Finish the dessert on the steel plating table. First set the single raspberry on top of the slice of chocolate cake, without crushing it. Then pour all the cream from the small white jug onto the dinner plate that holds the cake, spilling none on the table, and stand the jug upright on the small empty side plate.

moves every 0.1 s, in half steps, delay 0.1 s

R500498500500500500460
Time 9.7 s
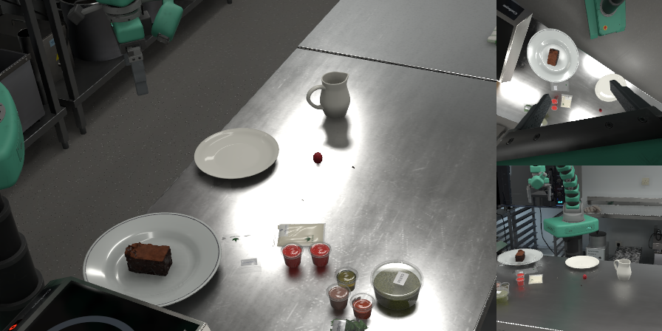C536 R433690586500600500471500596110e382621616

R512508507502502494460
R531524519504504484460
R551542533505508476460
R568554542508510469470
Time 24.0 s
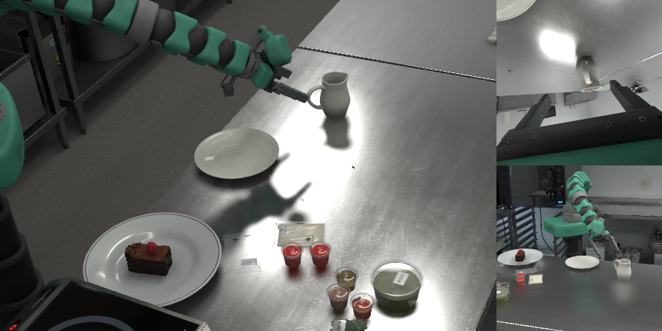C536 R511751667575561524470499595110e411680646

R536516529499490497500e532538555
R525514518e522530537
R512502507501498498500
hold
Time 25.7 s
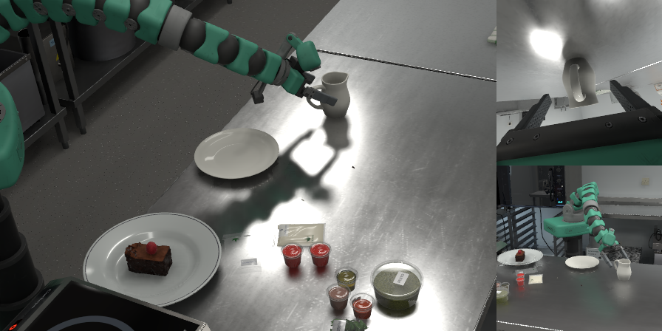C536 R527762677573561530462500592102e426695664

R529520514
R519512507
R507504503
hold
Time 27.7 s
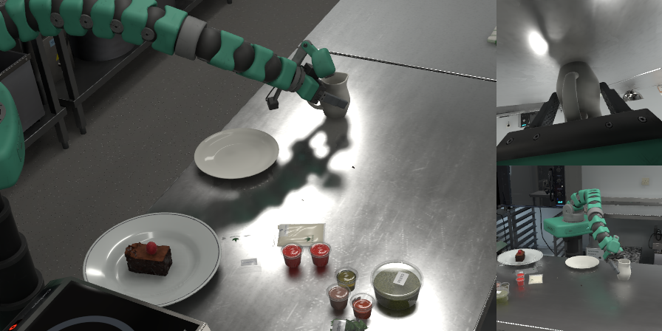C536 R534767680574561530462500592074e431703668

R452446453499498502500
R438452444499496504500
R430460436
R427472428499498504500
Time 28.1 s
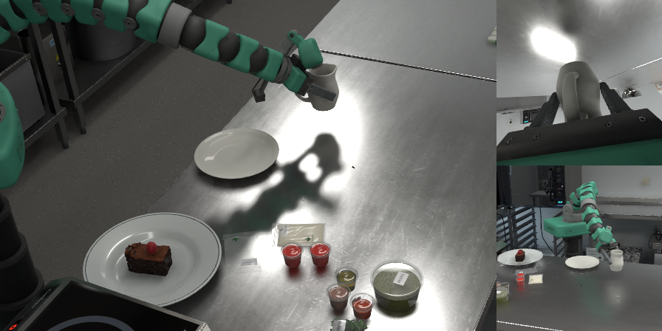C536 R525756671573561530462501592074e423689657

R425480428500496504500
R425484428500496504500
R426486426499496504500
R423490423498496506500
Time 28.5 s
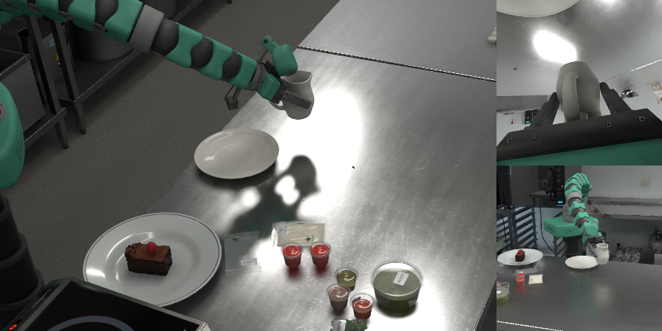C536 R510752655572563530461501592074e411679636

R423494423500496506500
R425494423500496506500
R422496424499496508500
R423498423496498509500
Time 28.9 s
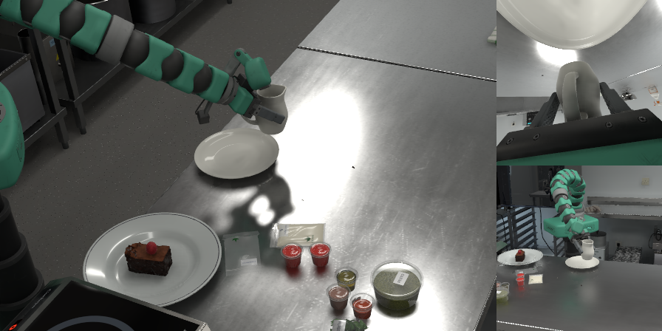C536 R494751639569565531459501591074e399673616

R422498424496498509500
R424496421496498511500
R421498422497498512500
R421500422497498514500
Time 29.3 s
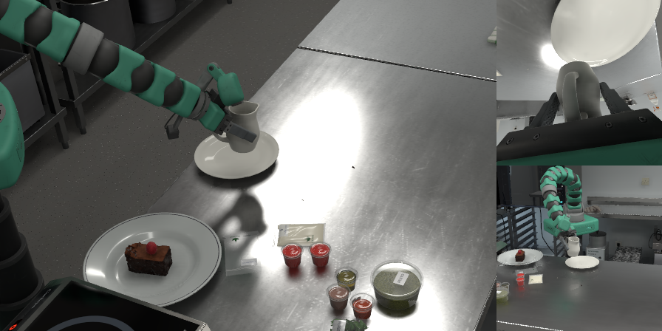C536 R478750623565570529458501591074e387668603

R422500420494498515500
R423502423493498517500e464466466
R420504424493498517500e469472469
R421504422493498517500e467474470
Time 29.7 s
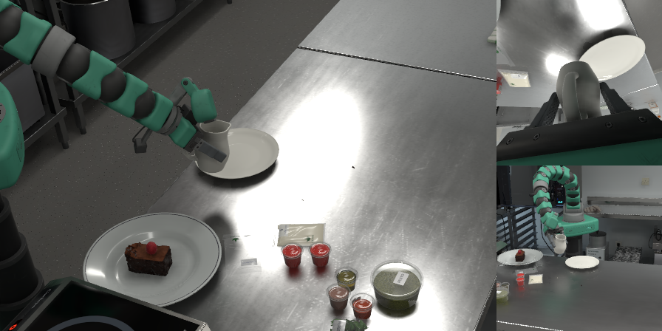C536 R461750606558577527457501590074e377662593

R421502422493498519500
R419504423492498520500
R419504421489498522500
R419506423489498523500
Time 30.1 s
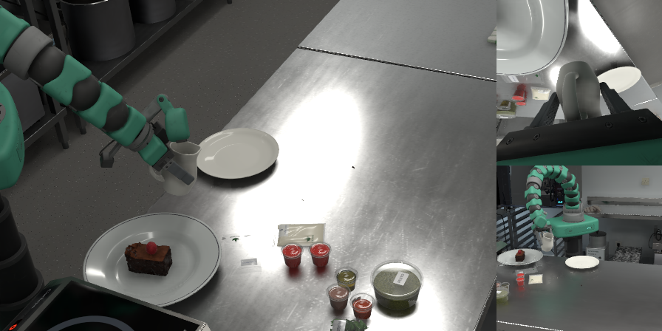C536 R445751590548585523455501589074e369656587

R419506421488500525500
R419508421487500527500
R420508424486498531500
R429510429482498534500
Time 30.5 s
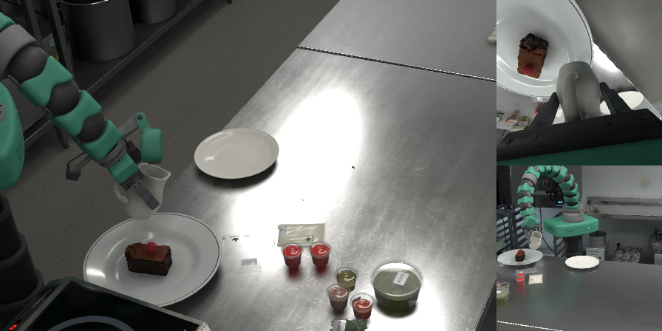C536 R427753573532593516455500589074e366652584

R439510442482500534500
R453510456482500534500
R462510466483498532500
R475508477485500528500
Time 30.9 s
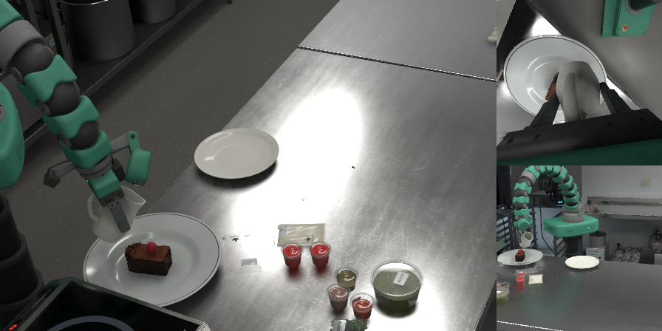C536 R414755560509600504454500589074e373650585

R482506485487500523500
R492504493492500514500
R496500499
hold
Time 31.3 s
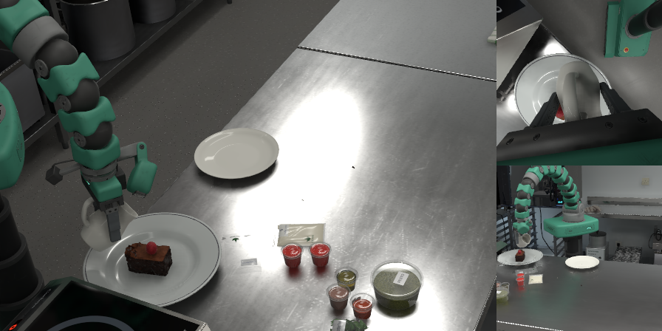C536 R411757557493600495454501589074e382651589

hold
hold
hold
R499498502
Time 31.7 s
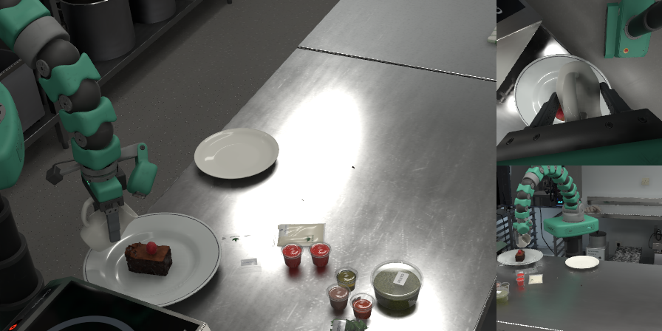C536 R411757557492600495454501589074e382651589

hold
hold
hold
R499502497495500513500
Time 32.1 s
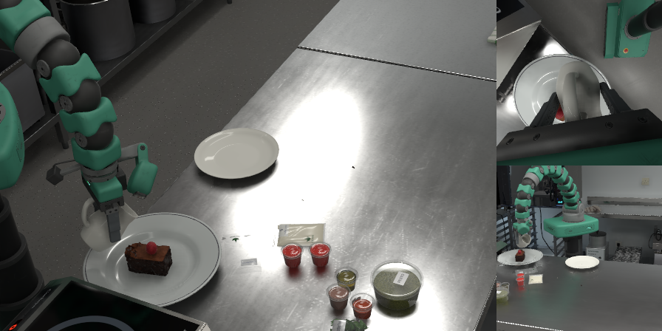C536 R411757557492600495454501589074e382651589

R499508497488500525500
R503508499485498528500
R500502500485498528500
R500502500486500525500
